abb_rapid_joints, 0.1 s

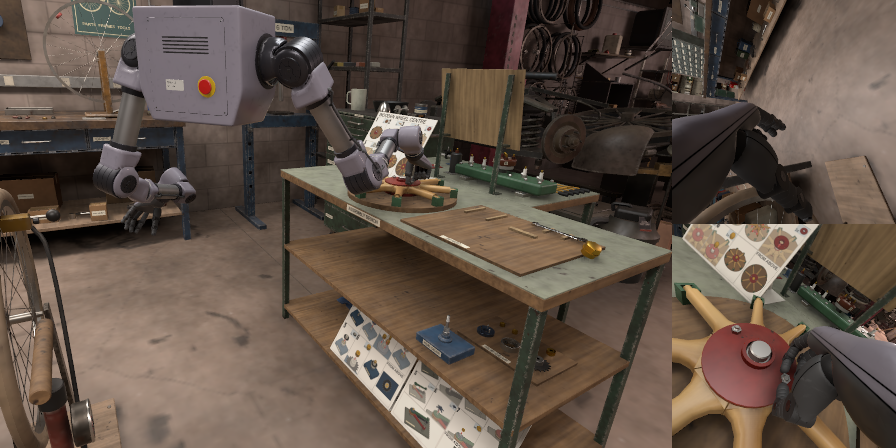R joints 19 25 89 17 -69 22, 590 -446 860, 9 10 -99, 94 -34 5, 6, tips 16 31 108, 22 61 109, 5 43 74, -11 40 66, -27 38 59. L joints -20 12 95 -24 -95 69, 188 446 667, -52 1 -85, -22 -97 12, 96, tips 15 12 123, 26 -105 124, 5 -106 125, -16 -106 122, -40 -102 103. Torso joints 433. Base. Camera -956 -663 1232, 90 29 -33, 33 -94 4
T_ROB_R: MoveAbsJ [19.2,24.5,88.7,16.9,-68.5,22.1], vmax, fine, tool0;
T_ROB_R: g_MoveTo 5.7;
T_ROB_R: Set_thumb [15.7,31.4,108.0];
T_ROB_R: Set_index [22.1,60.7,109.1];
T_ROB_R: Set_middle [5.0,43.4,73.6];
T_ROB_R: Set_ring [-11.3,40.3,65.7];
T_ROB_R: Set_little [-27.1,37.8,59.2];
T_ROB_L: MoveAbsJ [-19.9,12.1,94.8,-24.2,-95.1,69.3], vmax, fine, tool0;
T_ROB_L: g_MoveTo 96.0;
T_ROB_L: Set_thumb [15.0,12.0,123.1];
T_ROB_L: Set_index [25.9,-105.4,124.4];
T_ROB_L: Set_middle [5.0,-106.2,125.3];
T_ROB_L: Set_ring [-16.1,-106.4,121.7];
T_ROB_L: Set_little [-39.7,-102.0,103.2];
Set_torso [432.8];
Set_base [0.0,0.0,0.0];

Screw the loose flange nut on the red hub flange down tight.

T_ROB_R: MoveAbsJ [20.1,32.7,85.1,45.9,-64.0,-11.8], vmax, fine, tool0;
T_ROB_R: g_MoveTo 5.6;
T_ROB_R: Set_thumb [15.6,31.3,108.1];
T_ROB_R: Set_index [22.0,60.4,108.5];
T_ROB_R: Set_middle [5.0,43.5,73.5];
T_ROB_R: Set_ring [-11.4,40.4,65.2];
T_ROB_R: Set_little [-27.1,37.7,58.8];
T_ROB_L: MoveAbsJ [-19.8,12.1,94.7,-24.2,-95.1,69.3], vmax, fine, tool0;
